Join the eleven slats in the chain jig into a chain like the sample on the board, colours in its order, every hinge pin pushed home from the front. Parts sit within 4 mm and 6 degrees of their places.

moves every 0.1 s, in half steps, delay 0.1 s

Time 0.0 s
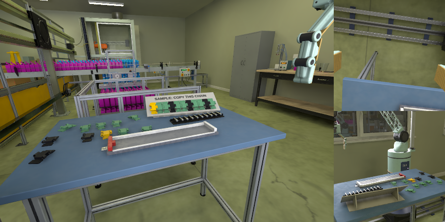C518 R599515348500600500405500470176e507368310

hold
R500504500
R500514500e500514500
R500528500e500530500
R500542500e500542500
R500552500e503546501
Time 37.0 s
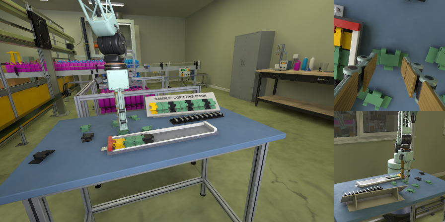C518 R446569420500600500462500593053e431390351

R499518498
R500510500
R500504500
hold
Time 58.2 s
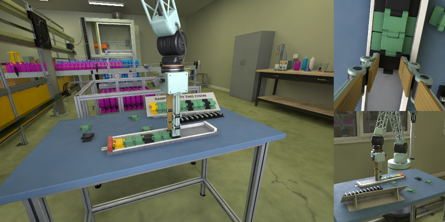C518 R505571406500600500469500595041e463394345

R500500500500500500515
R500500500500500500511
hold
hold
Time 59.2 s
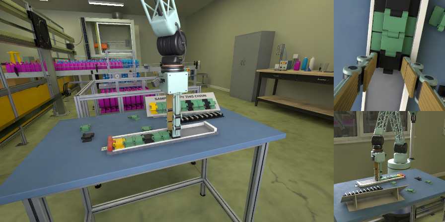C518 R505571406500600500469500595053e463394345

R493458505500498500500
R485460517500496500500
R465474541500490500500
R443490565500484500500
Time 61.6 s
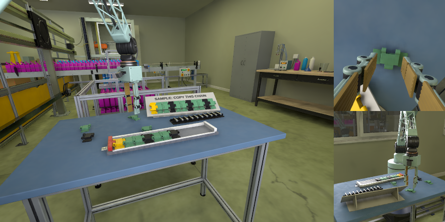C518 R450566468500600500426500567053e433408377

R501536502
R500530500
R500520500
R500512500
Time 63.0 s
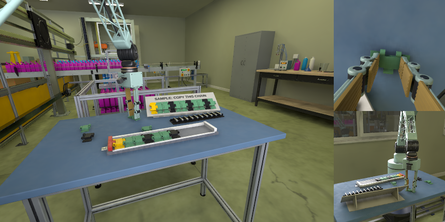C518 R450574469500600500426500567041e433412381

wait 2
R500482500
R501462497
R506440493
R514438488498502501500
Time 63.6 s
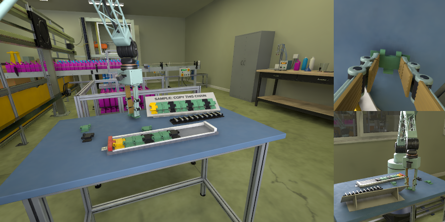C518 R450569468500600501426500567041e433410379

R534456468498508501500
R557482450498514501500
R579500430498518501500
R590500419498520501500
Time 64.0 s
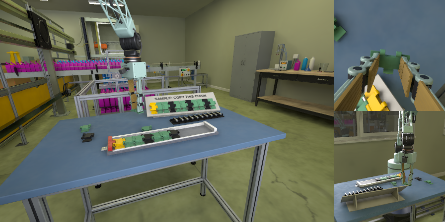C518 R461562459500600501432499573041e438403369

R594500415497522499500
R594500413497522497500
R594500413497522497500
R593500416497520497500
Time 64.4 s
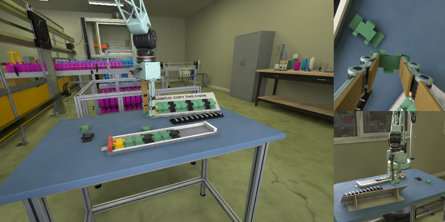C518 R480562441499600501444498583041e448398359

R594500415497520497500
R594502415495522498500
R594500415497522497500
R592504418497522497500
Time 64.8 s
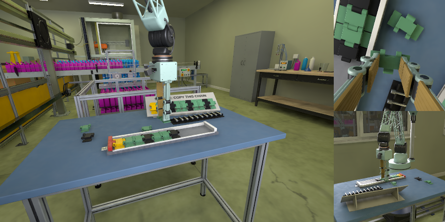C518 R497562426499600501456498590041e456395352

R583512424497520497500
R571520436497516497500
R549518456497510497500
R525512477497506497500
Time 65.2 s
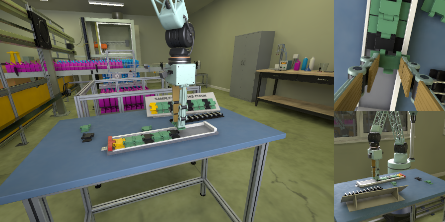C518 R513564411498600501467498595041e465394344

R508506492
hold
hold
hold
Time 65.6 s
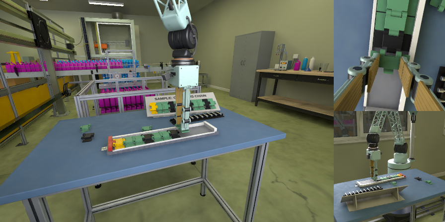C518 R515565409500600500469500595041e467395344

R501512502
R501524502
R498528501
R497520499
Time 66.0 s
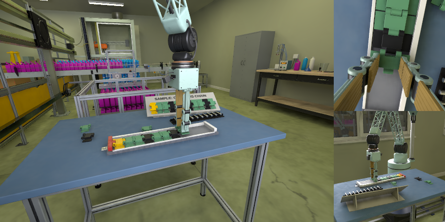C518 R515569409499600500469500595041e468396345

R497512499
R498508501
hold
hold
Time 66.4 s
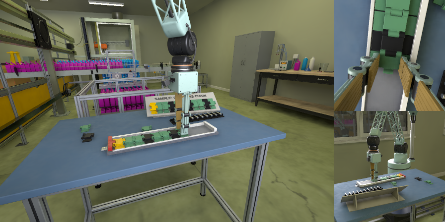C518 R515571409500600500469500595041e469397347

R500500500500500500515
R500500500500500500511
hold
hold
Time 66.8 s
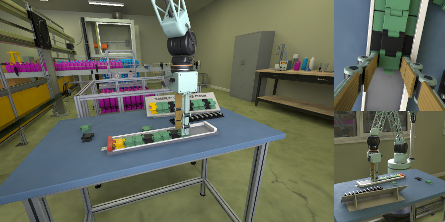C518 R515571409500600500469500595056e469397347

hold
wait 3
R500484500
R498468501
R494456500500494500500
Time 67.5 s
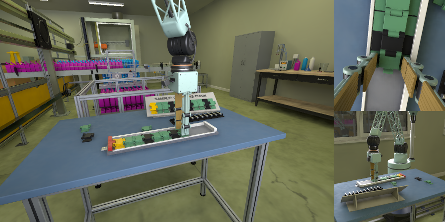C518 R515570409500600500469500595052e468397346

R484460504500486500500
R460476508500470500500
R434492514500450500500
R411500520500434500500
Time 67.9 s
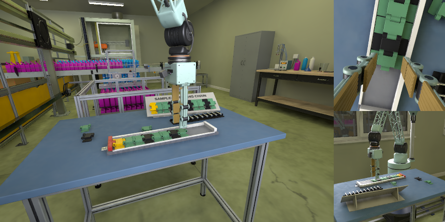C518 R511562410500600500459500591052e463393343

R396500522498424501500
R392500521498418501500
R392500521499418503500
R392498521502418504500
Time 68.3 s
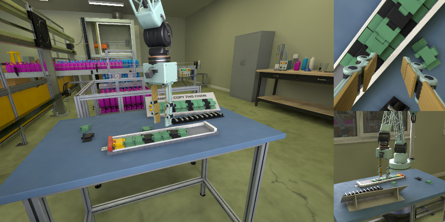C518 R488563415502600499415502552052e449390345

R393500523500418504500
R392502521500420504500
R391502524500420504500
R390500522500418504500
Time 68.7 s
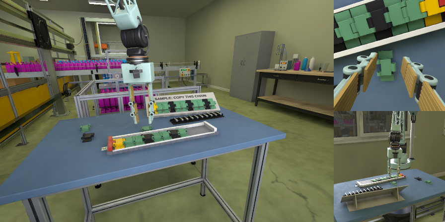C518 R466563419502600500400502496052e438388347

R392500521500418504500
R392500521500418504500
R393500523500420504500
R391500524500418504500
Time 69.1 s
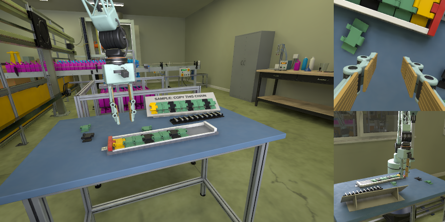C518 R446562423502600499415501447052e429388349

R393500523500420504500
R393500523500418506500
R393500523500418506500
R392502521500418504500
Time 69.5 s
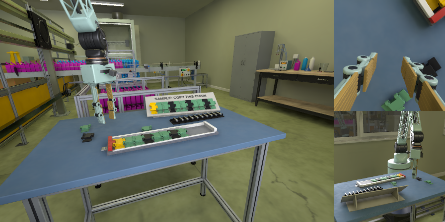C518 R424562428502600500459500409052e418388351

R392506521500422504500
R403514521500428504500
R419520519500440504500
R444518512500458506500
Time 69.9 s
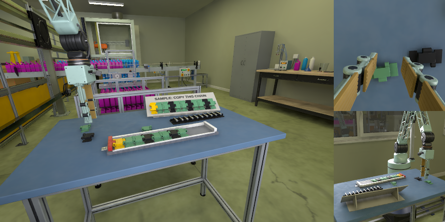C518 R402564432502600499515499401052e406391355

R471514508502478506500
R491506504502492504500
hold
hold
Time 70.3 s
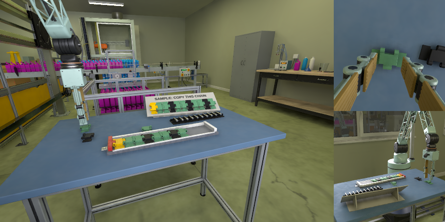C518 R394566434501600500535499406052e403393358

R502500499
R500502500
R498514501
R497528503
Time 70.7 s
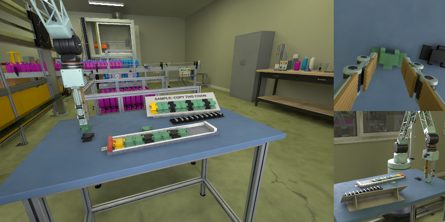C518 R394567434501600500535500406052e403393358

R499534503
R500530500
R500520500
R500512500
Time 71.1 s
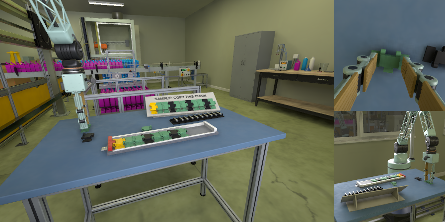C518 R394572434500600499535499406052e402395362

R500502500
hold
hold
hold
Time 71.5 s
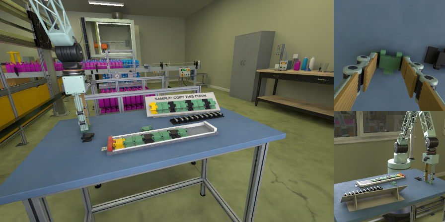C518 R394574434500600500535500406052e402396363

R500500500500500500478
hold
hold
hold
hold
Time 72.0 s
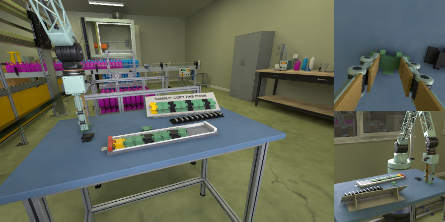C518 R394574434500600500535500406042e402396363

hold
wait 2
R500484500
R502464499
R506444498501504502500
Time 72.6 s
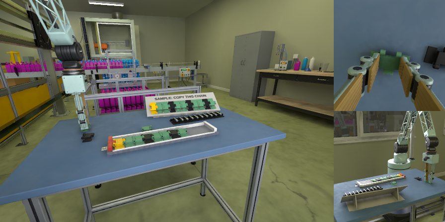C518 R394572434500600500535500406041e402396362

R518442497500512500500
R544460492498530501500
R573486489498550501500
R598502485498568501500
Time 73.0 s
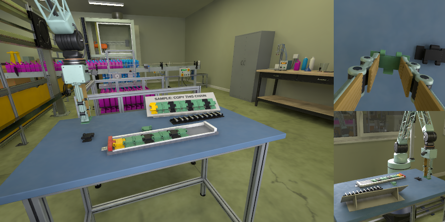C518 R403562433500600500515500401041e408390354

R611500481499578498500
R617498479498580496500
R617500479498582496500
R617502479498582496500
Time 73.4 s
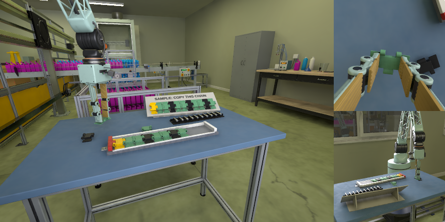C518 R426562429498600500459499409041e420389351

R619502478498582496500
R619502478498582494500
R617500479498582494500
R617500479498582494500
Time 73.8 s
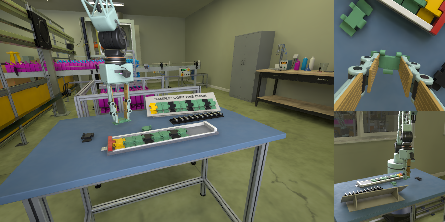C518 R447562425498600501419498441041e430389350

R619500478498582496500
R620502480498582496500
R618502481498580494500
R618502481498582494500
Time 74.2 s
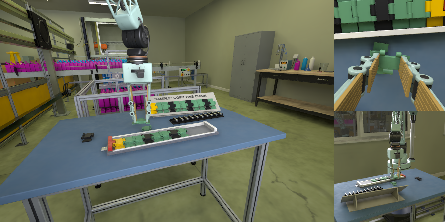C518 R471562421498600501400498496041e442389348

R617500479498582494500
R617500479498582496500
R619502478498582496500
R620504480498582496500
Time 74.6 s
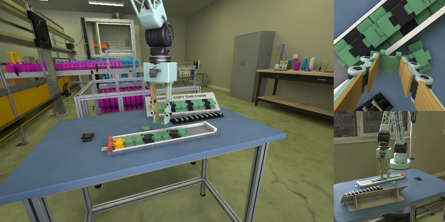C518 R498562416498600501419498559041e458393346

R616504482498580494500
R605510482498572494500
R589516484498562494500
R561516490500542496500
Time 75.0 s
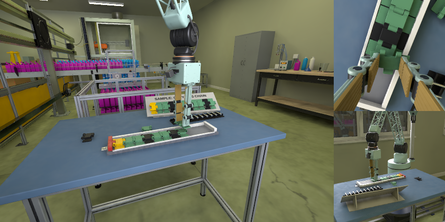C518 R518564413498600500455499589041e467396345

R533510495500522496500
hold
hold
hold
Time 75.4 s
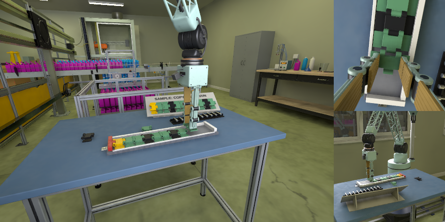C518 R524565412500600500469499595041e472398346

hold
R500512500
R500522500
R498528501
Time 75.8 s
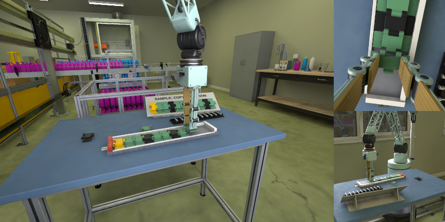C518 R524567412500600500469500595041e472398346

R496520500
R496512500
R497506499
hold
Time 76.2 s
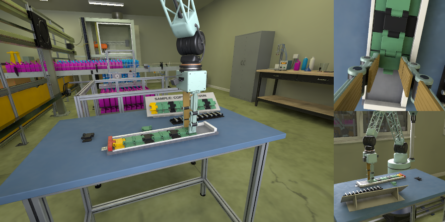C518 R523571412500600500469500595041e473400348

hold
hold
R500500500500500500514
R500500500500500500511
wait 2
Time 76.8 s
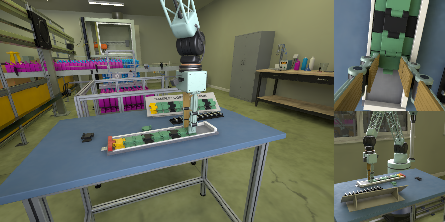C518 R523571412500600500469500595043e473400348

hold
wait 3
R500486500
R498470501
R491458499
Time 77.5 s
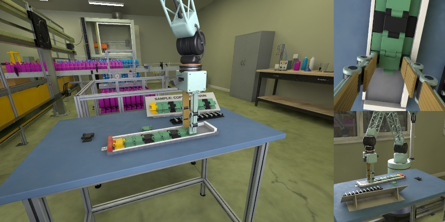C518 R523570412500600500469500595053e473400348

R478460500
R447474498498502501500
R412490498
R383500499
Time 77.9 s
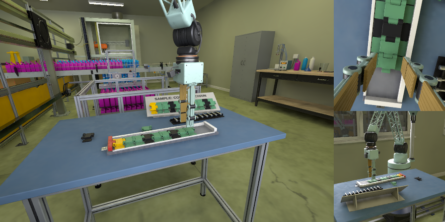C518 R518562412500600500469500595053e468395344

R367500497
R360500496501502502500
R357500495
R358500497
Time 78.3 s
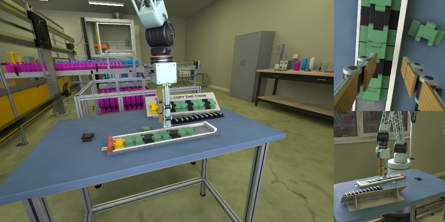C518 R488562411502600500471500596053e449388342

R358500497
R358500497498502505500
R358500497
R358500497
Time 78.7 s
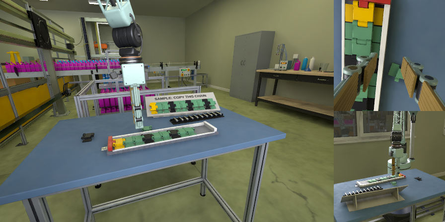C518 R459562411503600500472501596053e433384341

R357500495500500506500
R356502498
R360506498500502506500
R373514497
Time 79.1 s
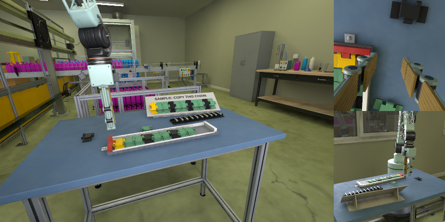C518 R430563410503600500472500596053e418383340

R393520497
R428518498
R461512499
hold
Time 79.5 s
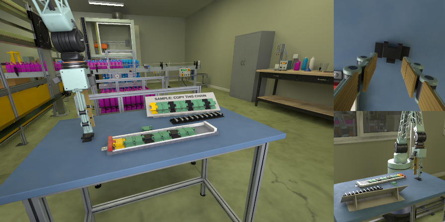C518 R411566409503600500473501596053e411384342

hold
hold
hold
R498516501
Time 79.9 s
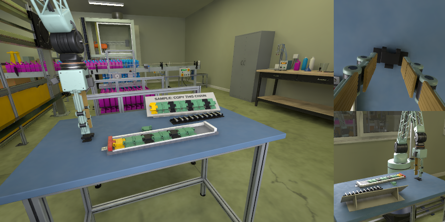C518 R410566409501600500473500596053e411384343

R498530501
R499536503
R500528500
R500518500
